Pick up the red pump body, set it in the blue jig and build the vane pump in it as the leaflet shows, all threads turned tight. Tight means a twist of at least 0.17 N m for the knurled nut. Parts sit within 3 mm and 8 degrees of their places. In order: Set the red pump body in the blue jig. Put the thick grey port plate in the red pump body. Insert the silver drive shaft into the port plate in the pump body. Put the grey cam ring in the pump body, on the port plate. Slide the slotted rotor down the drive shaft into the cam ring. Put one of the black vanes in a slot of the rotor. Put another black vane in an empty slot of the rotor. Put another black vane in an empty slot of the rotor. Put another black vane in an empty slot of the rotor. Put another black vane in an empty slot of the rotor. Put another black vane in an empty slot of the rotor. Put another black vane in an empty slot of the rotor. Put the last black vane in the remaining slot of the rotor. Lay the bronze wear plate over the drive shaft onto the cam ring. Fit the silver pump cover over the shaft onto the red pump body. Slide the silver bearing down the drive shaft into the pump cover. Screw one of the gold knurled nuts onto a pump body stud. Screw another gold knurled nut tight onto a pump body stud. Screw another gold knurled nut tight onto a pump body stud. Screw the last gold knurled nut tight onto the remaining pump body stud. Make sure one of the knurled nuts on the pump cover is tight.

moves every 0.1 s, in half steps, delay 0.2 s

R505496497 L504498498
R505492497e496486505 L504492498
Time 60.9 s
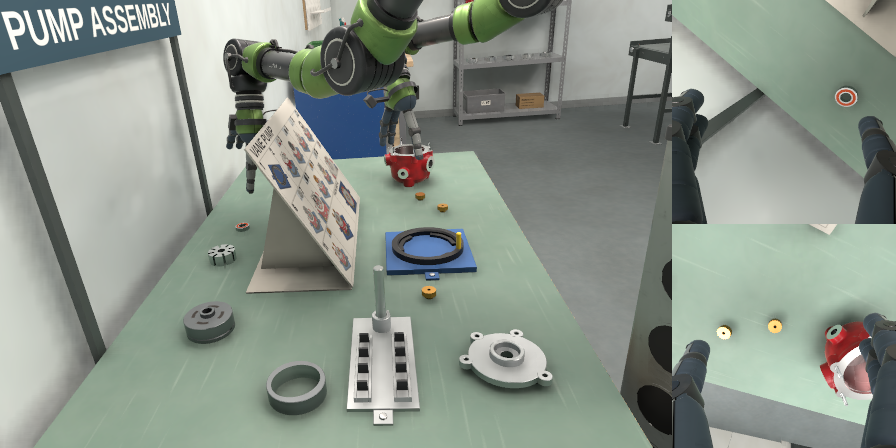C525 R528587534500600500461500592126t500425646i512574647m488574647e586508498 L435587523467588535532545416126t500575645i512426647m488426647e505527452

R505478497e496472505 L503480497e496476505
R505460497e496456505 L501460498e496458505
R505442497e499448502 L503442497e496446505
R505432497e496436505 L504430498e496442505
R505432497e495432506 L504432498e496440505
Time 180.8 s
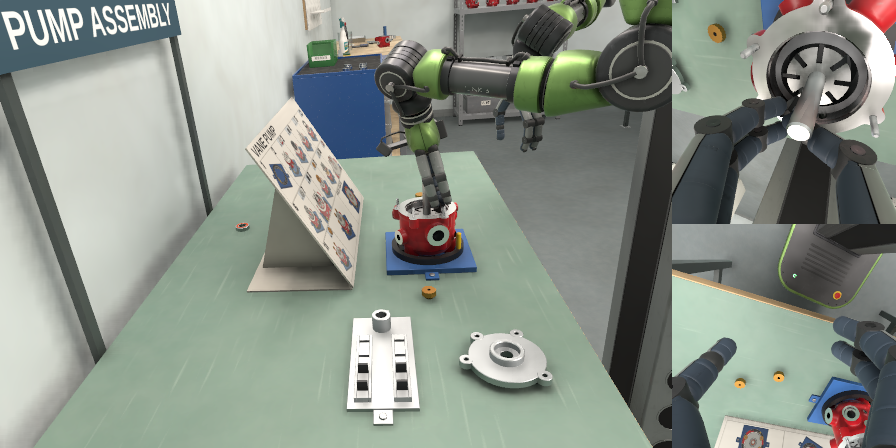C525 R588584520500600500531500405082t500449645i512549646m488549646e645511570 L536592461519593470517527595000t500507644i512494646m488497645e593532411

L501508498
L503504497500500500500
L503502497495500496500
L500502500491500492500
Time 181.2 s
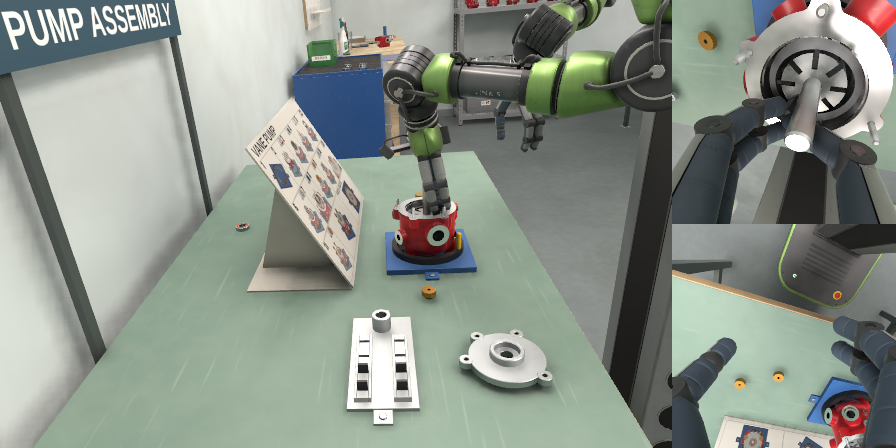C525 R588584520500600500531500405082t500449645i512549646m488549646e645511570 L536594461516595472516525595000t500507644i512494646m488497645e594532410

L497502503488500489500
L497502503486500488500
L495502503486500488500
L496502502486500488500
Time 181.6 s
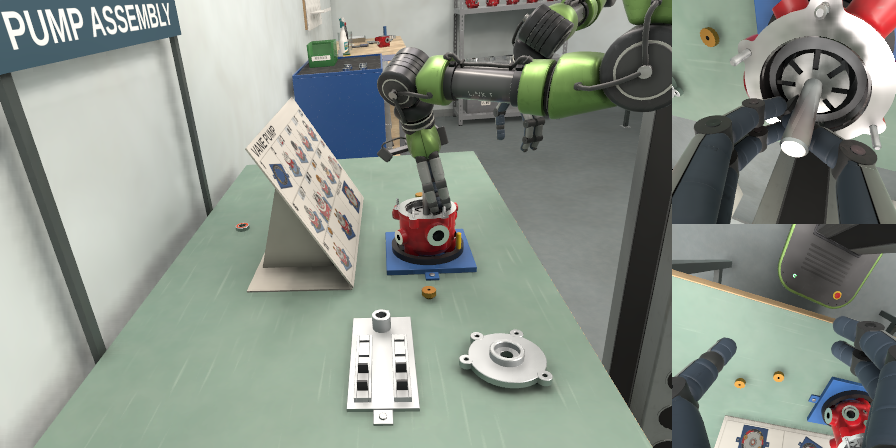C525 R588584520500600500531500405082t500449645i512549646m488549646e645511570 L535594461521592467518530594000t500507644i512494646m488497645e591532413

hold
L500500500
hold
hold
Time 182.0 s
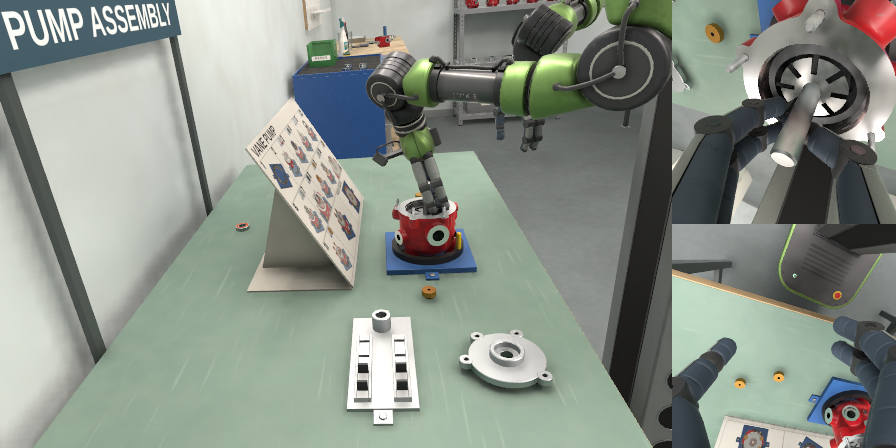C525 R588584520500600500531500405082t500449645i512549646m488549646e645511570 L535595461526589461519534592000t500507644i512494646m488497645e587532416

Lt500498500i500504499m500501500
Lt500499500i500501500
Lt500501500i500499500m500499500
Lt500502500i500498500m500498500
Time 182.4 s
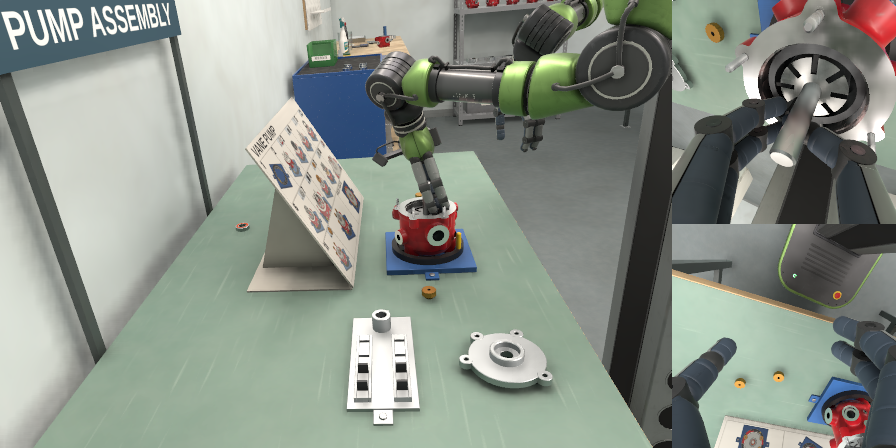C525 R588584520500600500531500405082t500449645i512549646m488549646e645511570 L535595461526589461519534592000t500508645i512494647m488497646e586532416

Li500498500m500497500
Lt500502500
Lt500501500i500498500m500496500
Lt500501500m500496501
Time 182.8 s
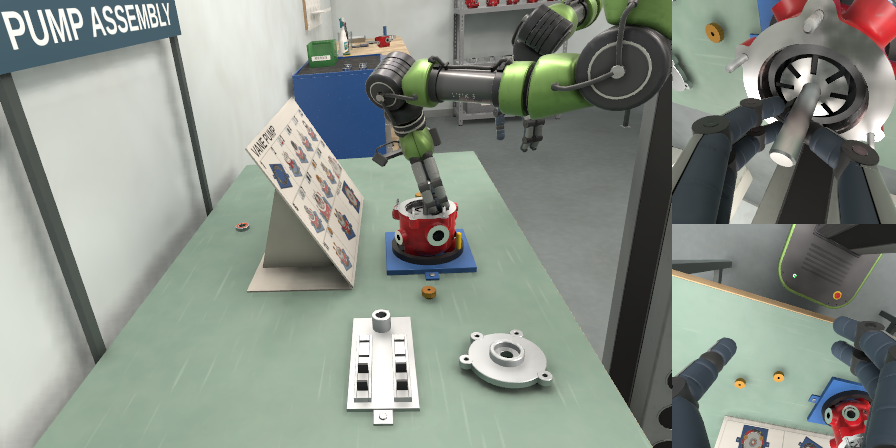C525 R588584520500600500531500405082t500449645i512549646m488549646e645511570 L535595461526589461519534592000t500510645i512491647m488495646e586532416

hold
Lm500497501
Lt500501501
hold
Lt500501500
hold
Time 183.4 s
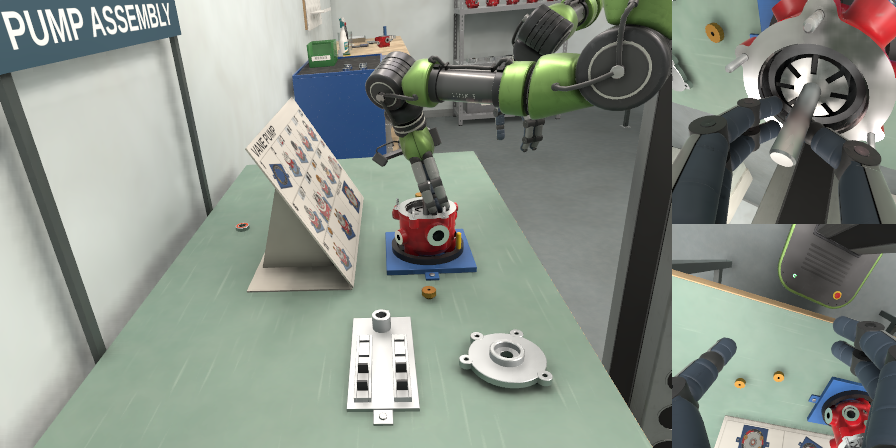C525 R588584520500600500531500405082t500449645i512549646m488549646e645511570 L535595461526589461519534592005t500511645i512490647m488490647e586532416

hold
L504478495
L508458491
L512436486
L513428479500498500500t500503500i500497500m500497500
L508430457501490498500
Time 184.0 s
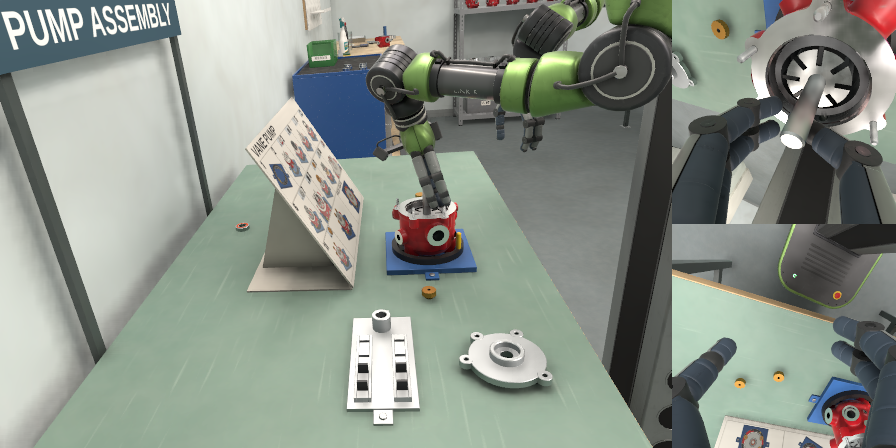C525 R588584520500600500531500405082t500449645i512549646m488549646e645511570 L536589460525589462519534592005t500512645i512490647m488490647e588532415

L501442429503480497500i500497500
L484470396504468495500
L467500373503462497500
L454528361500460497500
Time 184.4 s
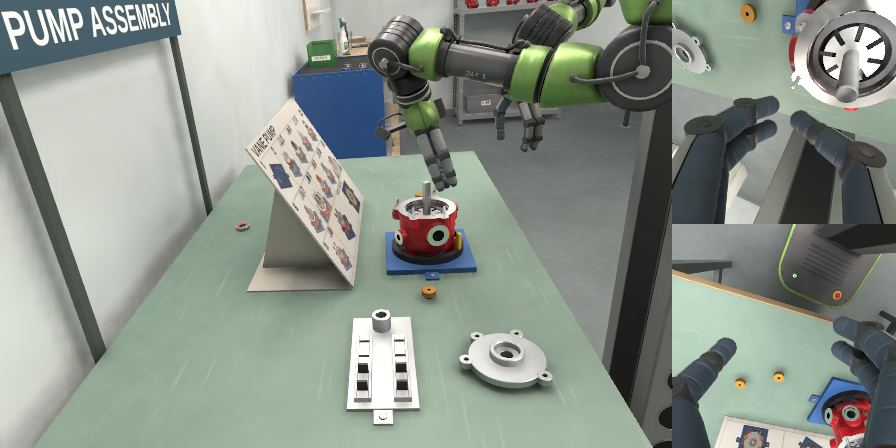C525 R588584520500600500531500405082t500449645i512549646m488549646e645511570 L536579451530589466511532594011t500514645i512487647m488487647e593532412

L446544358497462497500
L443554358496464499500
L442558359496466499500
L444562361496466499500
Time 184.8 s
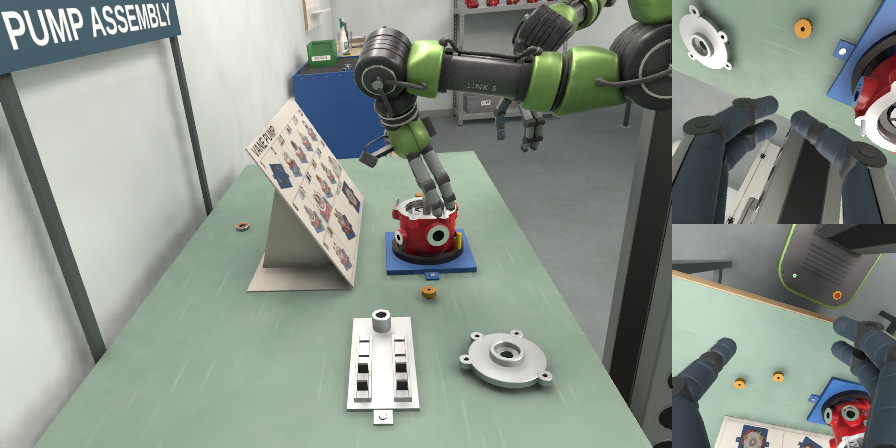C525 R588584520500600500531500405082t500449645i512549646m488549646e645511570 L528585428539589474490532594011t500515645i512486647m488487647e593532413

L441562361496466502500
L441564361496466502500
L441564364496466502500
L446560371497468500500
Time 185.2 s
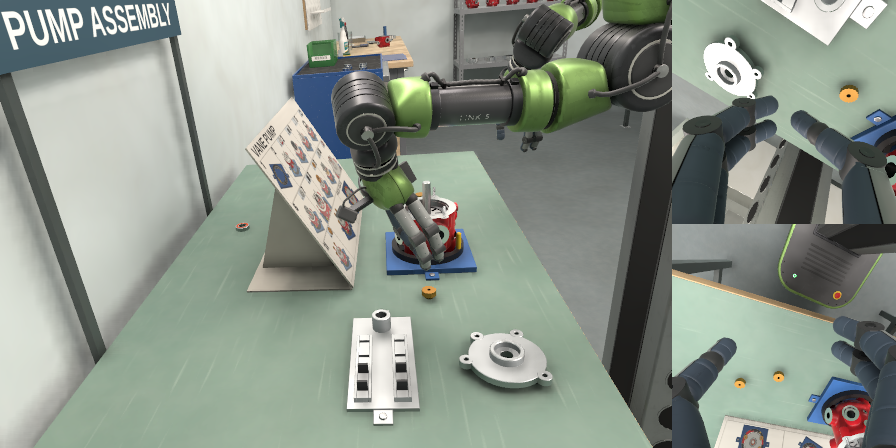C525 R588584520500600500531500405082t500449645i512549646m488549646e645511570 L519595405544588482471533590011t500515645i512486647m488487647e584532413

L451554383497472500500
L461544405499478502500
L472532428497484503500
L484518457
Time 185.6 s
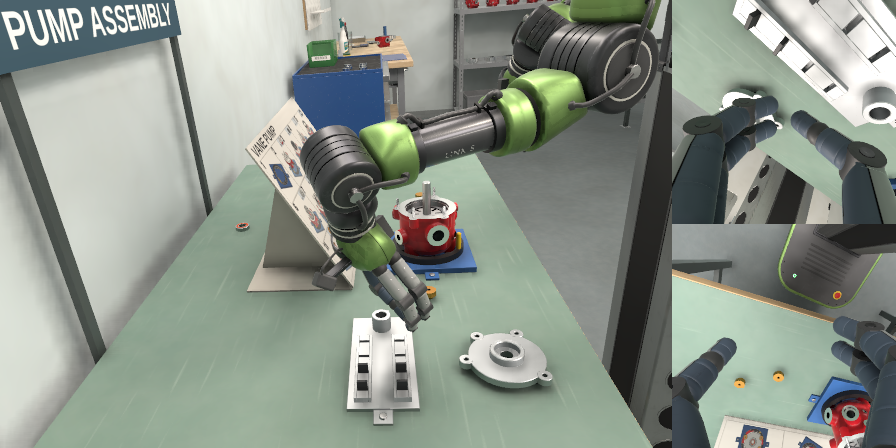C525 R588584519500600500531500405082t500449645i512549646m488549646e645511570 L510605385547588489456534583011t500515645i512486647m488487647e570530407

hold
hold
hold
hold
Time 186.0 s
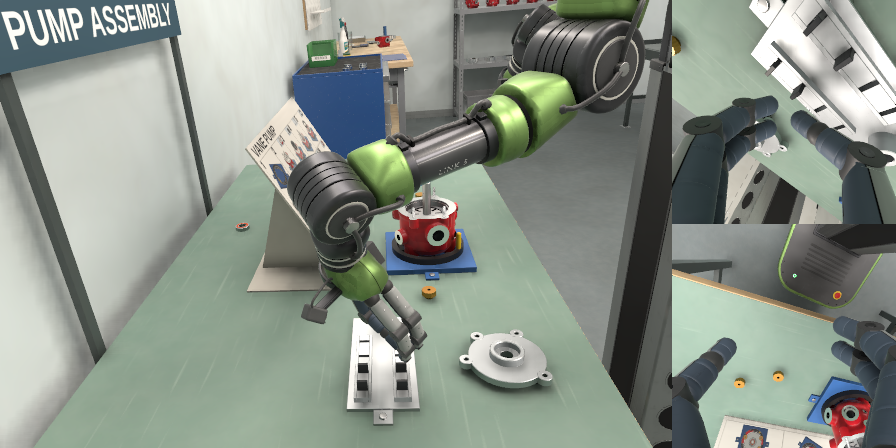C525 R588584519500600500531500405082t500449645i512549646m488549646e645511570 L508607380546588490452534581011t500515645i512486647m488487647e567529404

hold
L502512501
L502522501
L502532501
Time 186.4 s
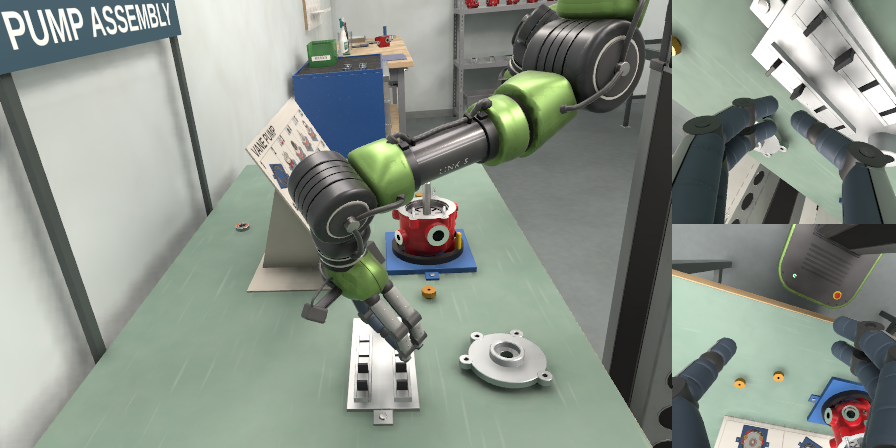C525 R588584519500600500531500405082t500449645i512549646m488549646e645511570 L508607380546588490452534581011t500515645i512486647m488487647e567529404

L503532500
L503522500
hold
hold
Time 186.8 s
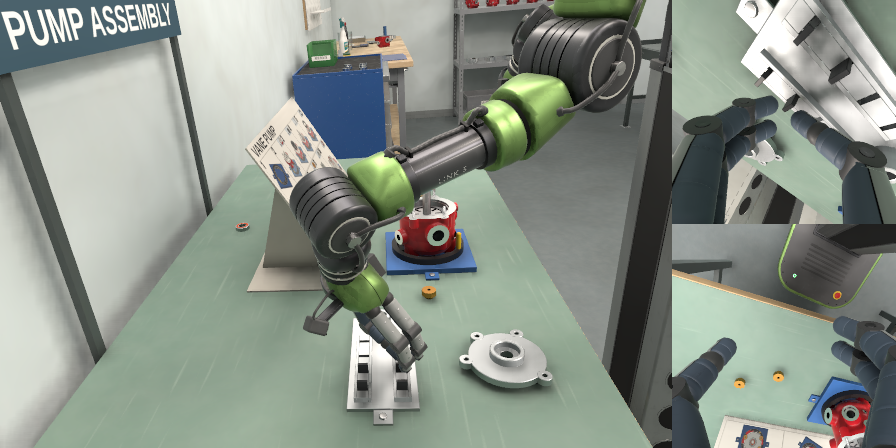C525 R588584519500600500531500405082t500449645i512549646m488549646e645511570 L508613380547588490453534581011t500514645i512486647m488487647e565529404

Lt500497501i500505500m500504500
Lt500496501m500505500
Lt500496500i500506500m500505500
Lt500494500i500506500m500505500
Lt500498500i500501500m500501500
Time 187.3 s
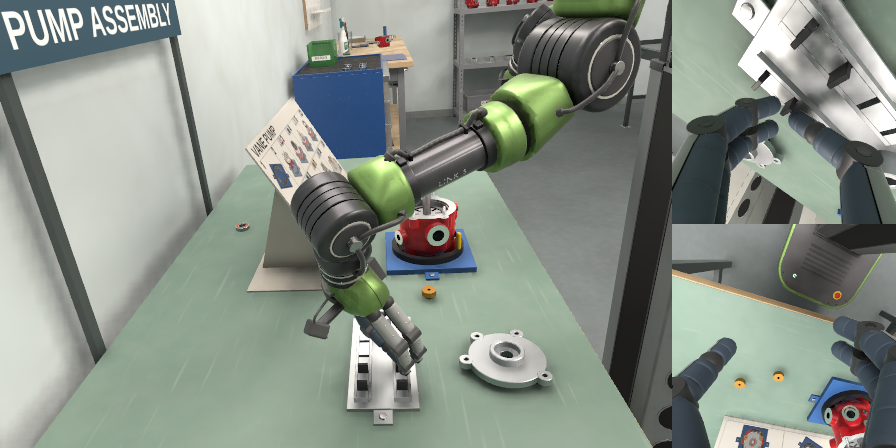C525 R588584520500600500531500405082t500449645i512549646m488549646e645511570 L508613380546588490452534581004t500511646i512490647m488490647e565529404

Lt500495498i500503498m500503498
Lt500495497i500505497m500504498
L500494500i500505498
L500486500
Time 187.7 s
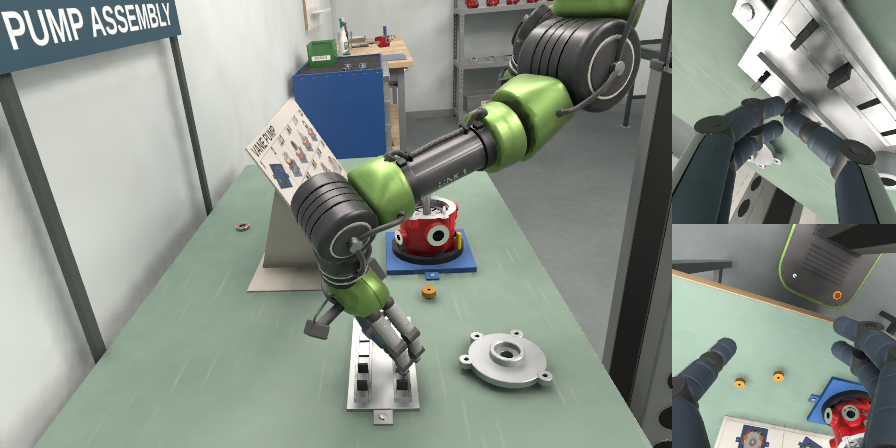C525 R588584519500600500531500405082t500449645i512549646m488549646e645511570 L508613380546588490452534581000t500507645i512493647m488494646e565529404

L500480500t500497499
L503480500i500505498
L503486500
hold
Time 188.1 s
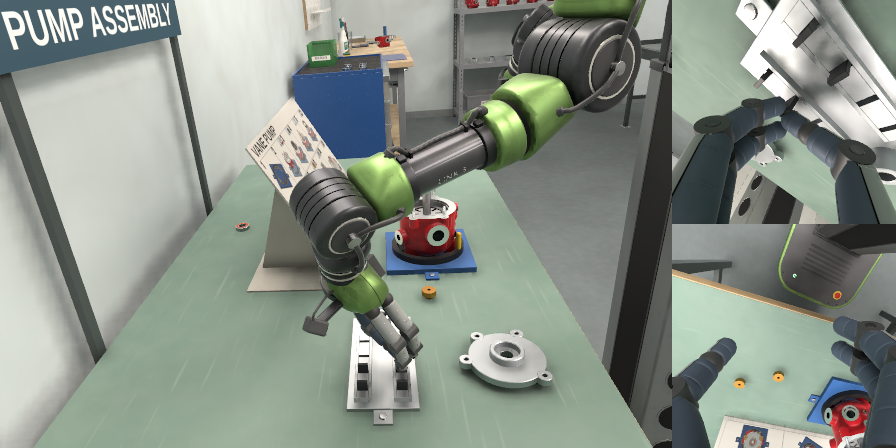C525 R588584519500600500531500405082t500449645i512549646m488549646e645511570 L508611380546588490453534581000t500507644i512493646m488496645e566529404

hold
hold
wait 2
L502498501
hold
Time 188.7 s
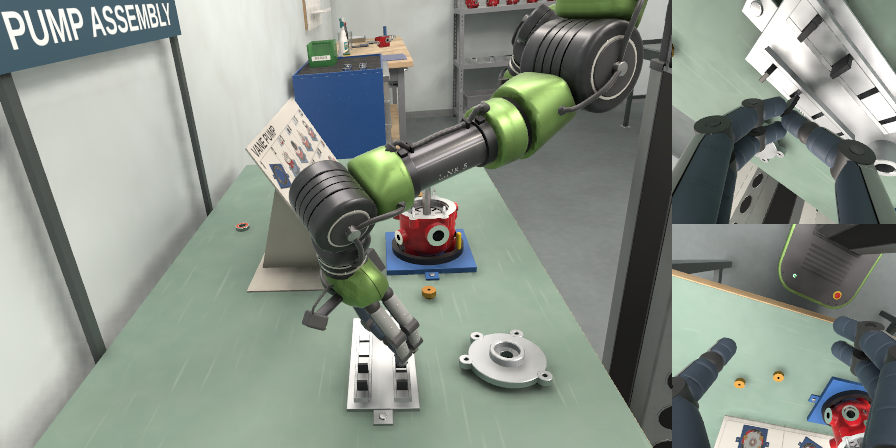C525 R588584519500600500531500405082t500449645i512549646m488549646e645511570 L508610380546588490452534581000t500507645i512493646m488496645e566529404

hold
L507488519499518502500
L511476542497540503500
L518462571495566506500
L522452588492582509500
L527448600492592509500
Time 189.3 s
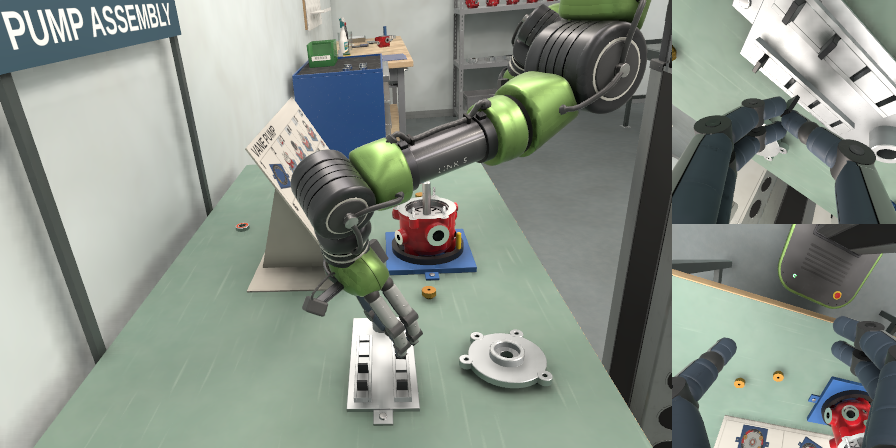C525 R588584519500600500531500405082t500449645i512549646m488549646e645511570 L509607385542589481468535588000t500507645i512493646m488496645e571530408

L527446603492594509500
L530448603492596509500
L530450603492596509500
L530454603494596510500
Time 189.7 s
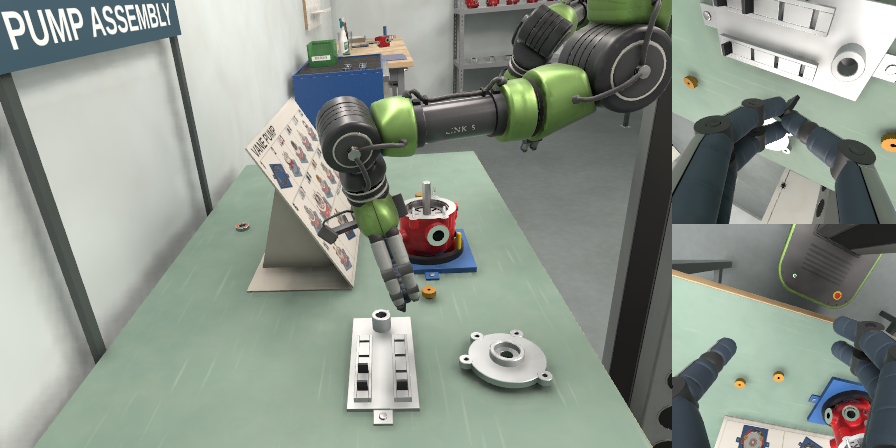C525 R588584520500600500531500405082t500449645i512549646m488549646e645511570 L512598402520589458515539591000t500507645i512493646m488496645e584532414

L530454603495596512500
L531458604497596513500
L532460607497596513500
L532464610498596511500
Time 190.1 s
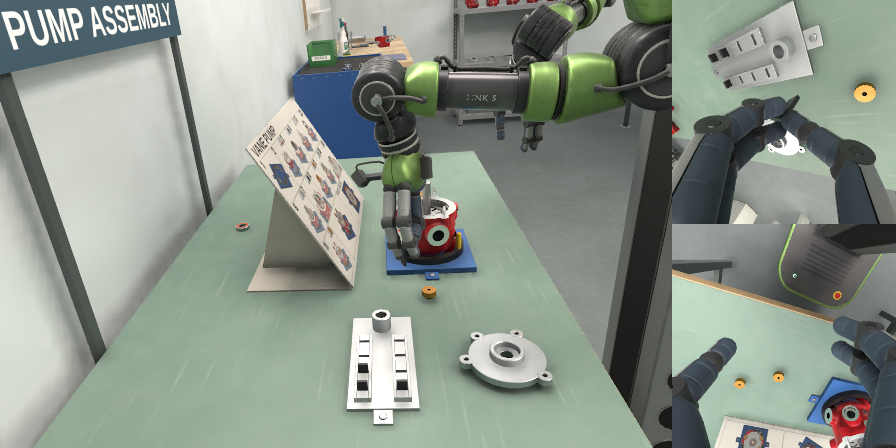C525 R588584520500600500531500405082t500449645i512549646m488549646e645511570 L516590420488587452558545568000t500507645i512493646m488496645e596532412

L533468614498596511500
L535474618501596508500
L537482619500594506500
L533494611499584502500
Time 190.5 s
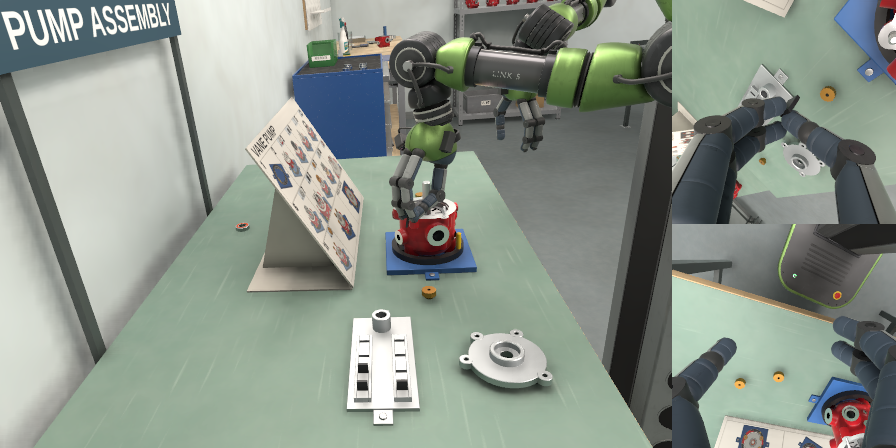C525 R588584520500600500531500405082t500449645i512549646m488549646e645511570 L521584439458584466582551526000t500507645i512493646m488496645e602531405

L527508597495568496500
L516526567492542491500
L507538541489522485500
L502534515489506488500
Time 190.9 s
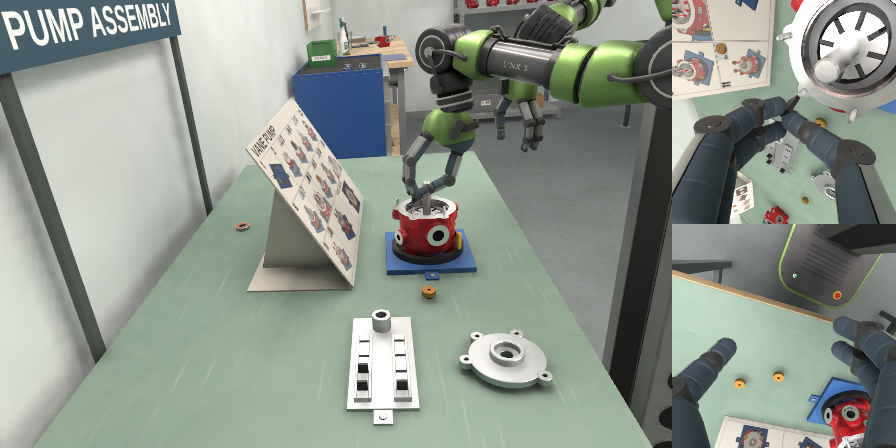C525 R588584520500600500531500405082t500449645i512549646m488549646e645511570 L525586457449585484586550488000t500507645i512493646m488496645e598531404

hold
hold
L501500498501500498500
hold
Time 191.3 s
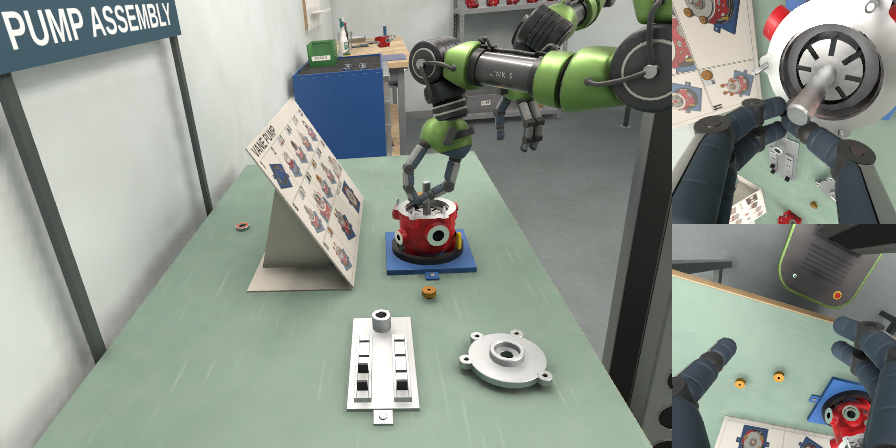C525 R588584520500600500531500405082t500449645i512549646m488549646e645511570 L525589459452586482588545485000t500507645i512493646m488496645e595532408

hold
hold
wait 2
L500500497
hold
